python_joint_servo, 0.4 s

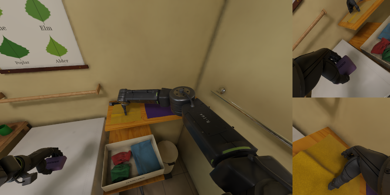R joints 90 16 -104 68 58 -61 74, 677 -69 275, 1 0 -100, 99 -16 1, 81, tips 13 -11 103, 18 89 104, 3 90 105, -11 90 102, -23 88 86. L joints 74 84 -85 135 55 -55 46, 423 269 296, -1 0 -100, -97 25 0, 45, tips 12 -13 105, 17 -74 107, 3 -68 105, -10 -68 102, -23 -70 92. Torso joints 805. Base. Head -20 35. Camera 137 -28 751, 76 -28 -58, -34 -94 0
right.servo_j([1.564, 0.284, -1.814, 1.181, 1.013, -1.073, 1.287])
right.gripper.move(0.081)
right.move_thumb(0.013, -0.011, 0.103)
right.move_index(0.018, 0.089, 0.104)
right.move_middle(0.003, 0.090, 0.105)
right.move_ring(-0.011, 0.090, 0.102)
right.move_little(-0.023, 0.088, 0.086)
left.servo_j([1.286, 1.472, -1.475, 2.362, 0.968, -0.965, 0.806])
left.gripper.move(0.045)
left.move_thumb(0.012, -0.013, 0.105)
left.move_index(0.017, -0.074, 0.107)
left.move_middle(0.003, -0.068, 0.105)
left.move_ring(-0.010, -0.068, 0.102)
left.move_little(-0.023, -0.070, 0.092)
torso.move(0.805)
base.move(0.000, 0.000, 0.000)
head.move(-0.350, 0.619)

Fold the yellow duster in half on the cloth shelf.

right.servo_j([1.558, 0.280, -1.815, 1.176, 1.008, -1.069, 1.290])
right.gripper.move(0.080)
right.move_thumb(0.013, -0.010, 0.103)
right.move_ring(-0.010, 0.089, 0.103)
right.move_little(-0.023, 0.087, 0.086)
left.gripper.move(0.030)
left.move_thumb(0.012, -0.029, 0.102)
left.move_index(0.017, -0.073, 0.107)
left.move_middle(0.004, -0.054, 0.102)
left.move_ring(-0.010, -0.067, 0.102)
left.move_little(-0.023, -0.071, 0.092)
